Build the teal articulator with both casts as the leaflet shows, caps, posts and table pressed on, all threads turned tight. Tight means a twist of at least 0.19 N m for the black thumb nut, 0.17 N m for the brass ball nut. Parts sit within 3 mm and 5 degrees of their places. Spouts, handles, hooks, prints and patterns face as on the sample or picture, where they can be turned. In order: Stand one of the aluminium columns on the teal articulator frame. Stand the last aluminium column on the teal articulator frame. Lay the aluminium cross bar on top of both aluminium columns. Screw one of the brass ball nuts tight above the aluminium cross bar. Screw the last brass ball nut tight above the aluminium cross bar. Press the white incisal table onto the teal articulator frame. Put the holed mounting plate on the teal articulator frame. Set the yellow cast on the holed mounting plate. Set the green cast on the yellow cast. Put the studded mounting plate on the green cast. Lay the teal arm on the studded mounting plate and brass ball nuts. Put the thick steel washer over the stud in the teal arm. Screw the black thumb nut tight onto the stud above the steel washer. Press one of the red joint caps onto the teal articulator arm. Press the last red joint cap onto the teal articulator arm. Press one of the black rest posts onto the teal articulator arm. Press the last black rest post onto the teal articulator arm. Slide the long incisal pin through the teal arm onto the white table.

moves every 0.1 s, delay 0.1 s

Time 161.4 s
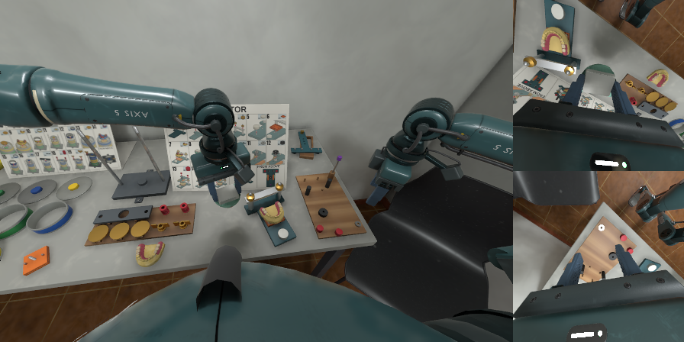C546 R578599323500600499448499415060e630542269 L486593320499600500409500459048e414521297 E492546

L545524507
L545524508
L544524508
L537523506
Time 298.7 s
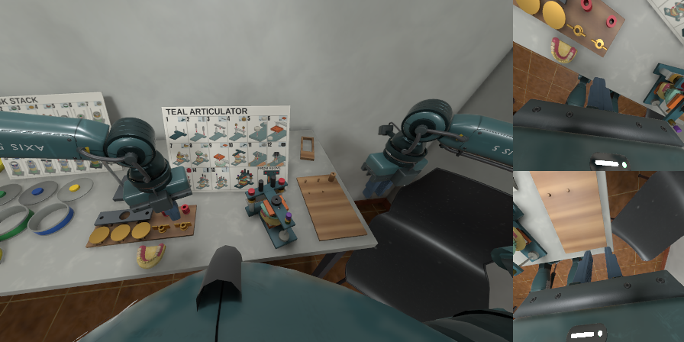C546 R578599323501600500599499516023e630542270 L454598309500600500592500540000e389518279 E492546

done
